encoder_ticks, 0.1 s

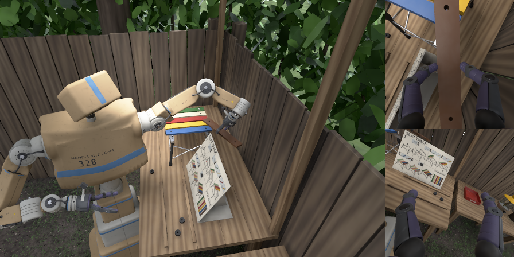R joints 21 39 -38 140 -41 -17 125, 275 2 292, 23 95 -22, 91 -13 39, 126, tips 0 -74 146, 0 74 147. L joints -5 121 -44 72 -83 39 -24, 30 689 283, -44 -10 -89, -21 98 -1, 42, tips 0 28 146, 0 -31 146. Torso joints 507. Base. Camera 980 22 1151, -72 35 -60, 44 90 1
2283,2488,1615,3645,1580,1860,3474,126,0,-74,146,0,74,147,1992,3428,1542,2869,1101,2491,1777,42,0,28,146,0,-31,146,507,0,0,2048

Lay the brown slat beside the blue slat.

2282,2488,1615,3646,1580,1860,3473,126,0,-74,146,0,74,147,2045,3478,1454,2923,1123,2589,1932,27,0,14,142,0,-10,140,507,0,0,2048
